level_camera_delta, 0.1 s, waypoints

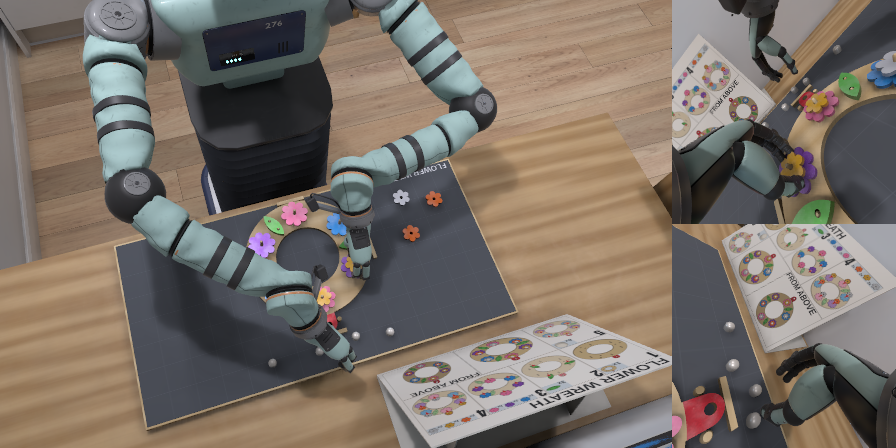R 45 1059 215, 0 100 0, 74 0 -67, 39, tips 13 13 105, 21 65 106, 6 65 105. L 89 1082 398, 0 100 0, -31 0 95, 27, tips 13 -19 104, 21 -58 105, 6 -58 105. Base. Camera 1128, 4 91 41, 100 -5 0

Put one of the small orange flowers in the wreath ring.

R503505501500501500493t500505500i499495500m500496500 L500500500500501500485t501490498i499505499m500505498 B500499501
